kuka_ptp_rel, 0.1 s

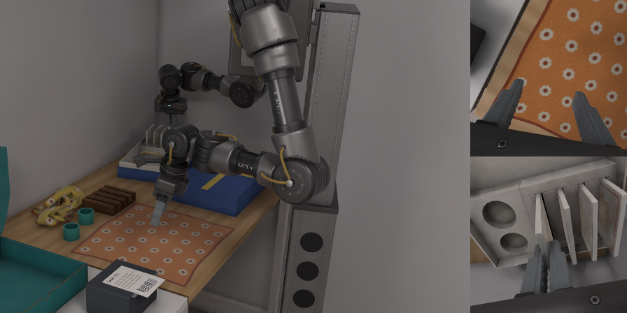R joints 5 16 23 87 -44 -93 -68, 410 -509 870, -2 -27 -96, 100 -5 0, 5. L joints -26 17 -20 127 6 -84 20, 273 235 893, 24 0 -97, 1 -100 0, 60. Torso joints 945. Base. Camera -28 1491 1560, 9 -93 -36, -99 -12 7

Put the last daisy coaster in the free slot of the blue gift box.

R: PTP_REL {A1 -0.36, A2 2.00, A3 -3.51, A4 -2.92, A5 1.48, A6 3.35, A7 1.96}
R: GRIP(0.4)
L: PTP_REL {A1 0.05, A2 0.01, A3 -0.04, A4 -0.01, A5 -0.01, A6 -0.04, A7 0.05}
